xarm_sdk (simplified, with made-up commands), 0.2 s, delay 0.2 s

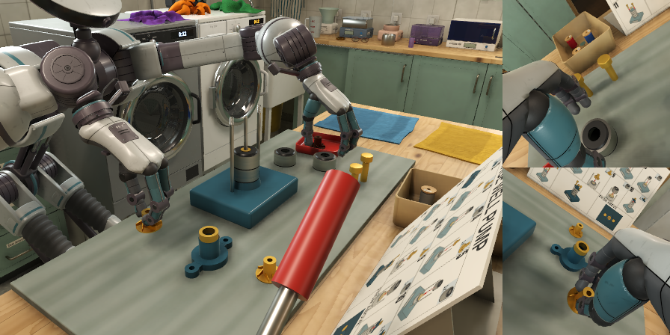R 602 -381 992, 4 0 -100, 97 -24 4, 8, tips 22 45 152, 34 72 154, 8 74 154. L 827 69 982, 0 0 -100, -97 25 0, 75, tips 22 -10 153, 33 -106 155, 9 -105 155. Camera 989 -890 1374, -32 84 -44, 93 36 1
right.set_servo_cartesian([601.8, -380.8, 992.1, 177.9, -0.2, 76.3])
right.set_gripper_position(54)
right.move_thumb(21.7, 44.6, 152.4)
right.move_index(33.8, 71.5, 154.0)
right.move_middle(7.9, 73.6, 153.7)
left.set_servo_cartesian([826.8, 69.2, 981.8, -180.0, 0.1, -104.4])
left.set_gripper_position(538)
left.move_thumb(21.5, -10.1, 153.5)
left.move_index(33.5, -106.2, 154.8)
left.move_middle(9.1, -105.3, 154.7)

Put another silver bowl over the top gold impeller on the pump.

right.set_servo_cartesian([617.2, -344.6, 1047.9, 177.4, 0.0, 76.4])
right.set_gripper_position(0)
right.move_thumb(23.8, 66.3, 144.0)
right.move_index(31.5, 60.8, 150.0)
right.move_middle(7.7, 63.6, 149.5)
left.set_servo_cartesian([826.9, 70.9, 952.5, -180.0, 0.1, -104.5])
left.set_gripper_position(455)
left.move_thumb(21.6, -16.2, 153.5)
left.move_index(33.4, -99.9, 154.8)
left.move_middle(9.1, -98.4, 154.7)
